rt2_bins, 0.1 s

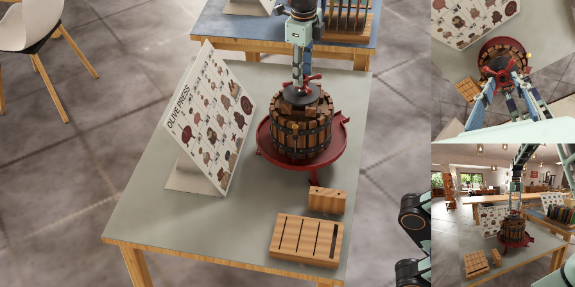R 521 -38 326, 0 0 -100, -25 -97 0, 46. Base. Camera 333 1192 1274, 25 -68 -69, -96 -27 -9

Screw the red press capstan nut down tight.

0 126 129 134 128 128 128 245 128 128 128
